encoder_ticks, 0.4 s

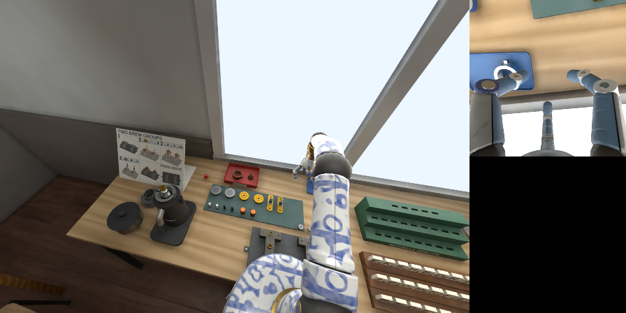R joints 3 68 -6 53 6 60 -61, 682 -62 93, 1 -1 -100, 60 80 0, 71, tips 0 -43 147, 38 22 147, -38 22 147. Torso joints 580. Base. Camera 19 168 846, 68 16 -71, 23 -97 0
2079,2818,1978,2646,2116,2726,1355,71,0,-43,147,38,22,147,-38,22,147,580,0,0,2048

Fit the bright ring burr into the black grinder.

2078,2818,1977,2646,2116,2727,1356,71,0,-44,147,38,21,147,-38,22,147,580,2,-78,2049
